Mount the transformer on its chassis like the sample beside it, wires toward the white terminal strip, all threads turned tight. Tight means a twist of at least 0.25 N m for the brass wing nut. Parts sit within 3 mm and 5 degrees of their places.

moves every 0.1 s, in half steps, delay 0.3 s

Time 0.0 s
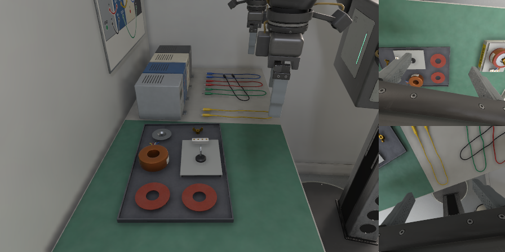C534 R557579484500600500526500597110e610484519 L541565361500600500474500403110e601491340

hold
B501500496
B503500485
B506500469
R497502505 L497500505 B509500455
R498502507 L496500507 B512499444
B514499436
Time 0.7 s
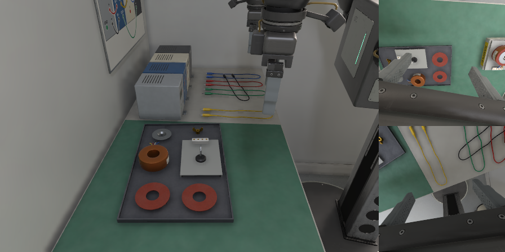C534 R557579487500600500529500596110e611484520 L538565364500600500471500404110e598491341

R501500504 L499498504 B515499431
B515499430
B515499431
B514499435
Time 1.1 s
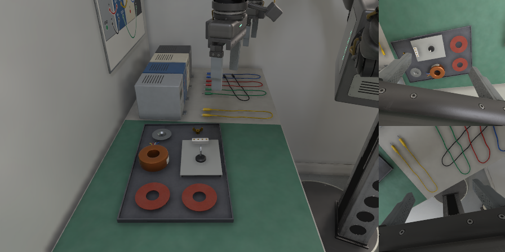C534 R559580509500600500545500589110e618484530 L518566391500600500455500411110e576491356

B512499442
B510499454
B507500468
R501498496 L503500495 B504500482
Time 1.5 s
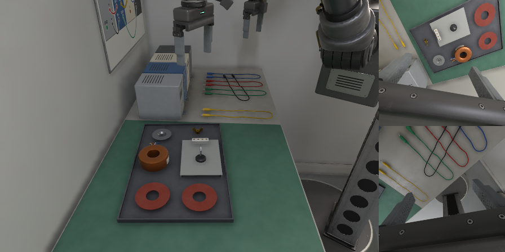C534 R567580532500600500563500578110e629484542 L503565426500600500438500422110e551490379

R500498494 L502500493
L500500494
hold
hold
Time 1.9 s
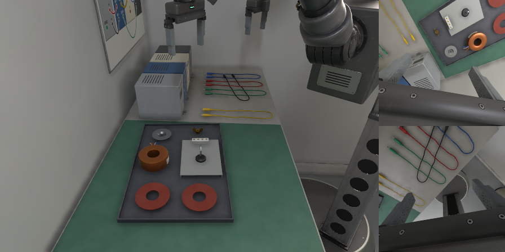C534 R572580541500600500569500572110e636484546 L498565441500600500431500428110e541490393

hold
hold
hold
hold
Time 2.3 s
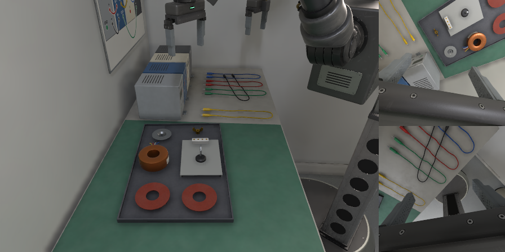C534 R572580541500600500569500572110e636484546 L498565440500600500431500427110e541491393

L497508488500502500494
L491520476500504500500
L482540453500510500500e498518470
L474556431500514500500e501522460
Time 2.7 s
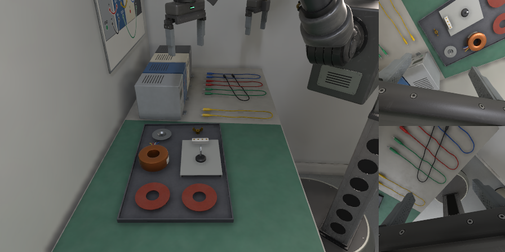C534 R572579541500600500569500572110e636484546 L498565440500600500431500428110e541491393

L471568415500516500500e496532451
L470570411500516500500
L468572411500518500500
L468574411500518500500
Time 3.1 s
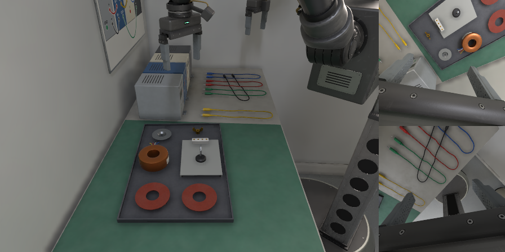C534 R572580541500600500569500572110e636484546 L494574429500600500426500433104e540494387

L468574411499518502500
L468572409499516502500
L467572407498516501500
L467572407498518501500
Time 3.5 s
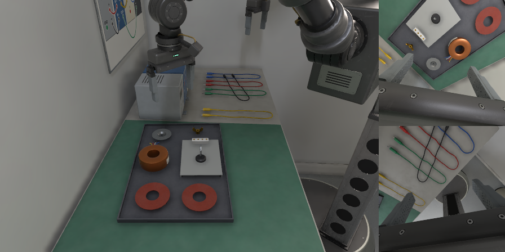C534 R572580541500600500569500572110e636484546 L488590411501600501418501443104e538504377

L468572411498518501500
L468574409499518502500
L466574412501516502500
L469576415500516500500
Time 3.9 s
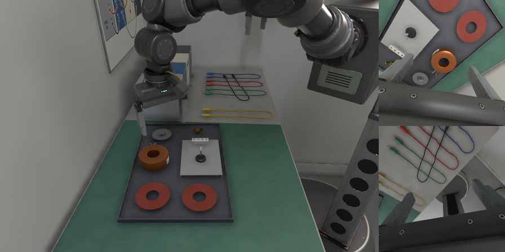C534 R572580541500600500569500572110e636484546 L481605392501600500411501454104e536514369

L474578432498512501500
L482580451499508502500
L490566472499506502500e486540496
L495544489e488524501
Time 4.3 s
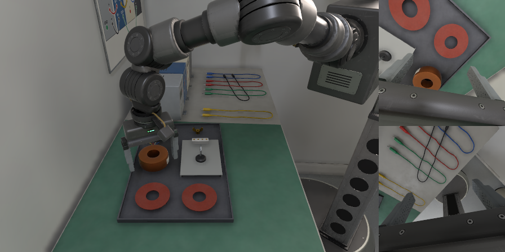C534 R572579541500600500569500572110e636484546 L475620375501600501407501464104e532524366

L499520498
hold
hold
hold
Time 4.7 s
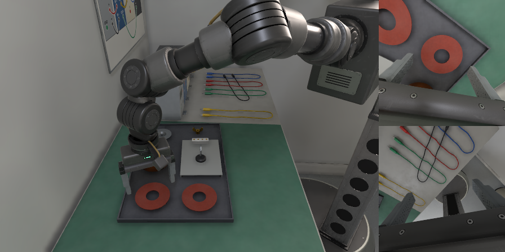C534 R572579541500600500569500572110e636484546 L473633369500600500405500468104e529533365

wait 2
L500510500
L500522500
L500536500
L499542498
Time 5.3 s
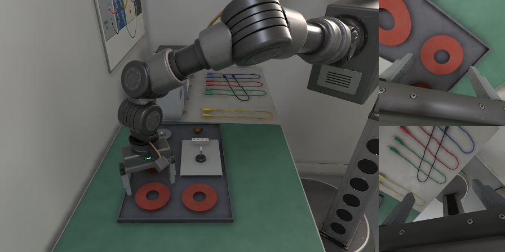C534 R572580541500600500569500572110e635484546 L473633370500600500405500468104e529533365

L502536499
L500522500
hold
hold
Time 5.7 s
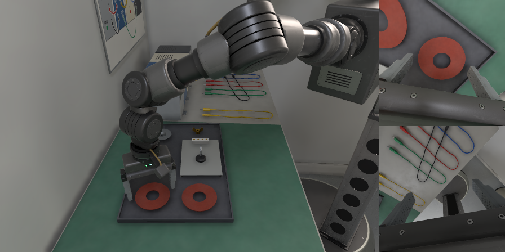C534 R572580541500600500569500572110e635484546 L473639369500600500405500467104e528538364

hold
L502500499500500500476
hold
hold
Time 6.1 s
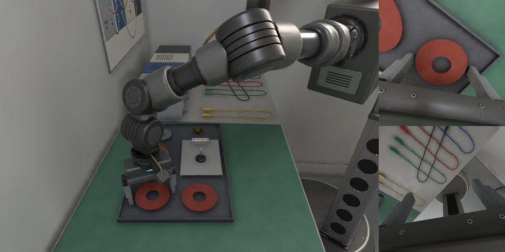C534 R572580541500600500569500572110e635484546 L473642369500600500405500468104e527540364

hold
hold
hold
hold
hold
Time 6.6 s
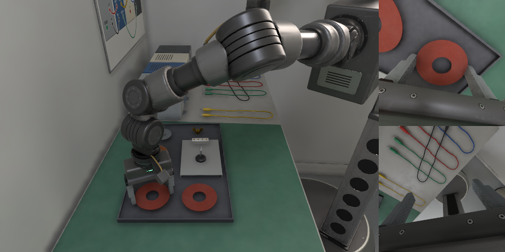C534 R572580541500600500569500572110e635484546 L473642369500600500405500468091e527540364

L501486502
L501470502
L501442502
L509424508
L532428530500502500500
L556446559499506498500
L573472575499508498500
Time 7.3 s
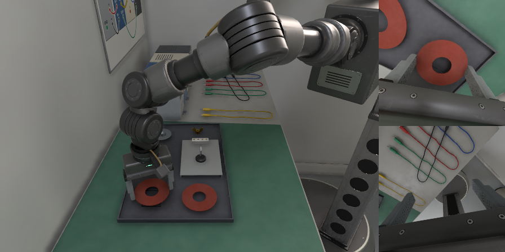C534 R572580541500600500569500572110e635484546 L473636370500600500405500468091e528536364

L579492581500510500500
L582502585502510499500
L582502585501510498500e510486499
L580502583501510498500
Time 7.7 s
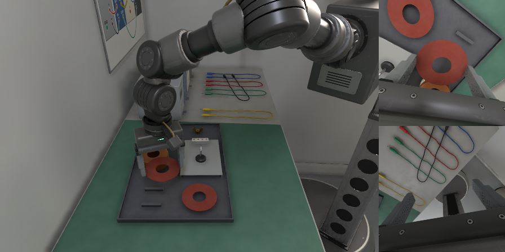C534 R572579541500600500569500572110e635484546 L483625380500600499404500471091e535525363

L571504575500508500500
L551506556502506499500
L533508534
L515506516
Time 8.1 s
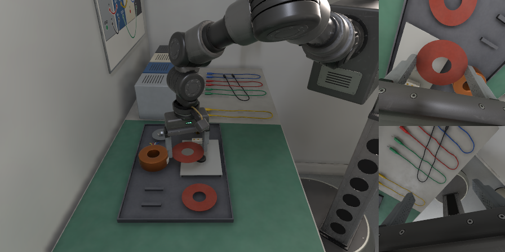C534 R572580541500600500569500572110e635484546 L499625396500600500403500478091e538522362

L504502505500502500500
L500500500
hold
hold
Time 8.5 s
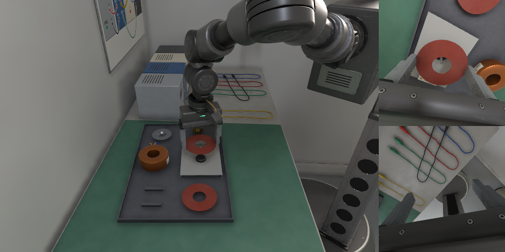C534 R572580541500600500569500572110e636484546 L507627405500600500402500480091e537523362

L501512502
L501526502
L502542499
L500550500
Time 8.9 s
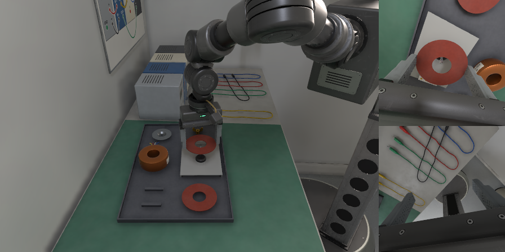C534 R572580541500600500569500572110e636484546 L507627405500600500402500481091e536523362

L500548500
L500540500
L500528500
L501516502500500500513
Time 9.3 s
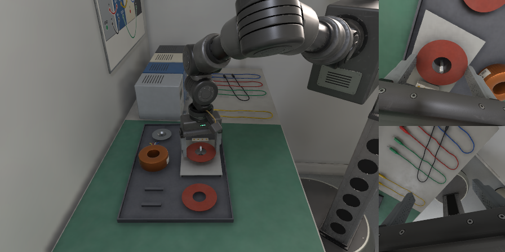C534 R572580541500600500569500572110e636484546 L507636405500600500402500481091e533529362

L501506502
hold
hold
hold
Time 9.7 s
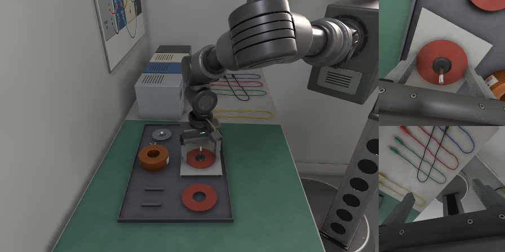C534 R572580541500600500569500572110e636484546 L507641405500600500402500481097e531535362

hold
hold
L500486500
L500466500
L500440500
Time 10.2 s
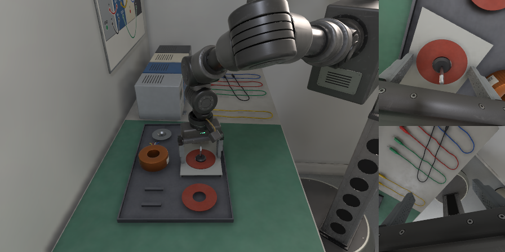C534 R572580541500600500569500572110e636484546 L507641405500600500402500481104e531535362

L494424500
L459434501500504500500
L420458502500506500500e480492524
L390484502500508500500e459512537
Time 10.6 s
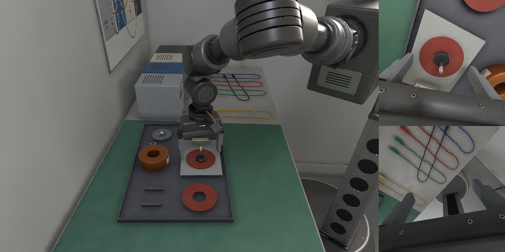C534 R572580541500600500569500572110e635484546 L507633405500600500402500481104e533530362

L382500501500510500500e448516550
L385506500500510500500
L394508501500510500500
L428514502499508502500
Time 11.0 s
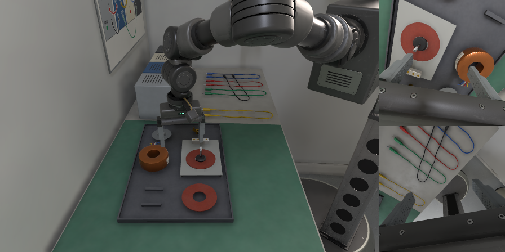C534 R572580541500600500569500572110e636484546 L490625405500600500401500485104e531526366

L459520501
L483516499
L494506500
hold
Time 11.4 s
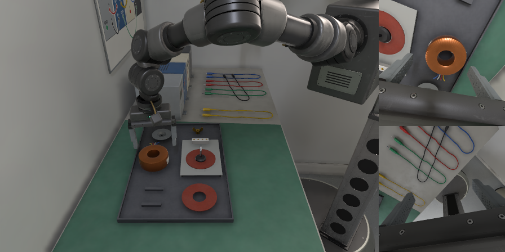C534 R572580541500600500569500572110e636484546 L472627405501600500400501492104e521528378

L502500499500500500500
L500500500
L500500500
L500506500
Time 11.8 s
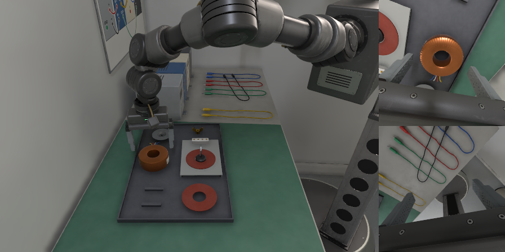C534 R572579541500600500569500573110e636484546 L470629405500600500400500492104e519529380

L502520499
L500536500
L500548500
L500548500
